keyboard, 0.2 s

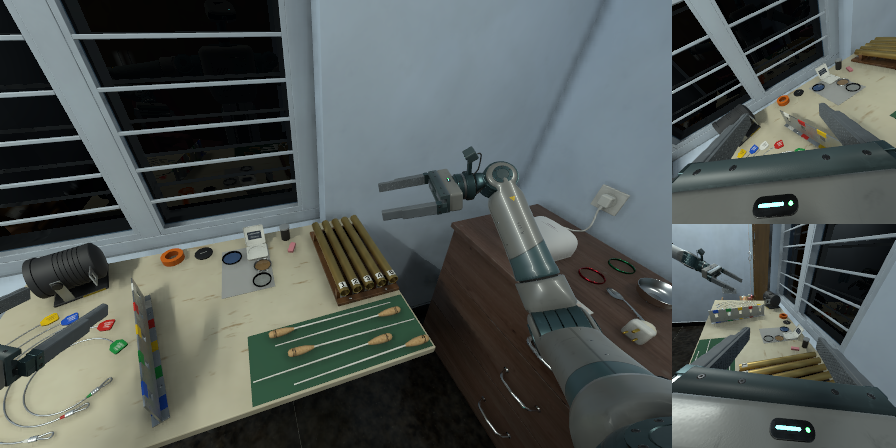R 123 361 582, -97 24 6, 6 2 100, 124. L -491 407 304, 2 37 93, 97 21 -10, 128. Camera 609, 0 60 80, 100 0 0

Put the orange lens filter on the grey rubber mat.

R> a40 f15 s1 k3 e6 l4 x6
